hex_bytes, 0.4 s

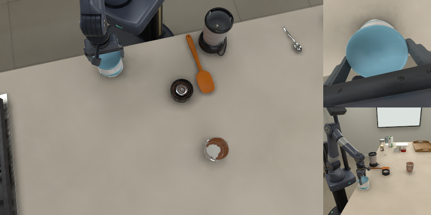R -206 963 471, 0 100 -1, -97 0 -23, 106. Camera 1943, 0 96 27, 100 0 0

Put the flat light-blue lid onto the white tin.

80380578C80080080020F
